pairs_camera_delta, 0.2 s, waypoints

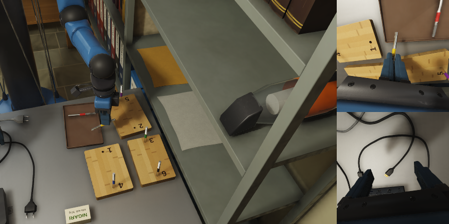R -562 98 1063, -12 64 76, 90 -25 36, 94. L -211 27 1188, -8 73 68, 1 -68 73, 7. Camera 1035, 12 -64 -76

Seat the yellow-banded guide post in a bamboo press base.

L: position x=+19 y=-10 z=+1 rotation rx=-0.8 ry=+8.1 rz=-3.7 grip=-7
